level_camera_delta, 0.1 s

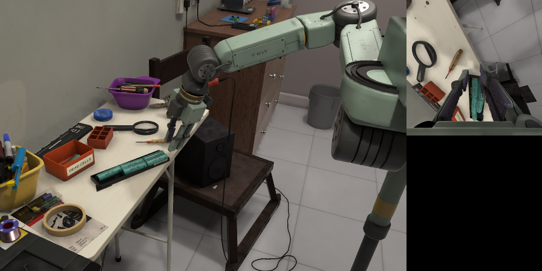R -49 540 894, -28 95 12, 63 28 -72, 23. Camera 586, 3 50 86, 100 -6 0

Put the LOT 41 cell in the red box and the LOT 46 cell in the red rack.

R496508499
